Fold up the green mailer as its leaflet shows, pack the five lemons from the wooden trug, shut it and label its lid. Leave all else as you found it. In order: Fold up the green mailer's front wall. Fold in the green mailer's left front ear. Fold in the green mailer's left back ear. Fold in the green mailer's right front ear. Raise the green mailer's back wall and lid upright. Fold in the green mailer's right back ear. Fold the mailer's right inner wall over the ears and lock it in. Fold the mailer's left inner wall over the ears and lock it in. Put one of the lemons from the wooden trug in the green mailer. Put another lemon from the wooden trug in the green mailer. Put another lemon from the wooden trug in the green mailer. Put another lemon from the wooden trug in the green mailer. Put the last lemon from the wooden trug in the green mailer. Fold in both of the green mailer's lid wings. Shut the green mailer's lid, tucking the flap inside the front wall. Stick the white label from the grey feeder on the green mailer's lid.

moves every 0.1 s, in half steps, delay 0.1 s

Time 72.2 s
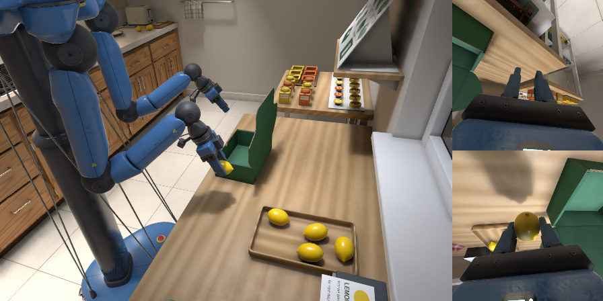C535 R487656446541591500513494599047e402636411 L491655552556582511481500598029e388636521

R524512635508516500497
R544520623505522503497
R559534607500526508497
R555550581493524511497
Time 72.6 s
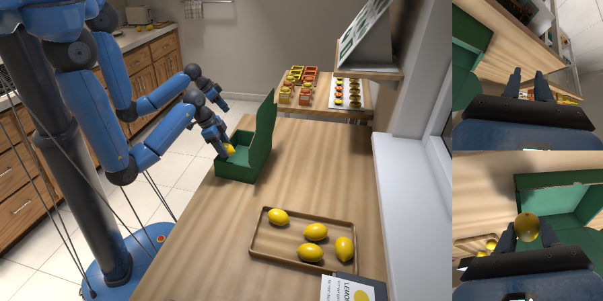C535 R494659474540592498528490596047e419635426 L491655552556582511481500598029e388636521

R535568547489516511497
R515582521491508510497
R504590507497504505497
R499578502499502502513
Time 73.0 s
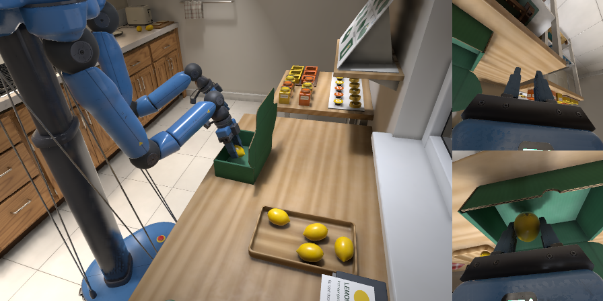C535 R501673483532594487538499592047e427632434 L491655552556582511481500598029e388636521

R498542499
hold
hold
hold
